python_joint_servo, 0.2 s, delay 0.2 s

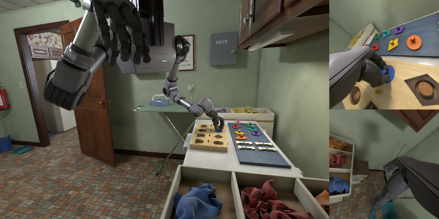R joints 36 42 127 48 -115 26, 486 -386 488, 0 0 -100, 100 0 0, 96, tips 15 -12 123, 26 105 124, 5 106 125, -16 106 122, -40 102 103. L joints -39 12 112 -32 -73 97, 187 428 49, 1 4 -100, -18 -98 -4, 12, tips 14 -34 123, 22 -61 125, 5 -61 125, -12 -43 56, -28 -40 51. Torso joints 792. Base. Camera 797 -548 460, -75 62 -22, 64 76 -5
right.servo_j([0.624, 0.731, 2.213, 0.832, -2.012, 0.459])
right.gripper.move(0.096)
right.move_thumb(0.015, -0.012, 0.123)
right.move_index(0.026, 0.105, 0.124)
right.move_middle(0.005, 0.106, 0.125)
right.move_ring(-0.016, 0.106, 0.122)
right.move_little(-0.040, 0.102, 0.103)
left.servo_j([-0.679, 0.202, 1.947, -0.552, -1.268, 1.691])
left.gripper.move(0.012)
left.move_thumb(0.014, -0.034, 0.123)
left.move_index(0.022, -0.061, 0.125)
left.move_middle(0.005, -0.061, 0.125)
left.move_ring(-0.012, -0.043, 0.056)
left.move_little(-0.028, -0.040, 0.051)
torso.move(0.792)
base.move(0.000, 0.000, 0.000)

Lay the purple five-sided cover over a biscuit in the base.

left.servo_j([-0.688, 0.240, 2.018, -0.514, -1.325, 1.667])
left.gripper.move(0.039)
left.move_thumb(0.015, -0.020, 0.124)
left.move_index(0.023, -0.074, 0.126)
left.move_middle(0.005, -0.074, 0.125)
left.move_ring(-0.012, -0.041, 0.062)
left.move_little(-0.028, -0.039, 0.055)
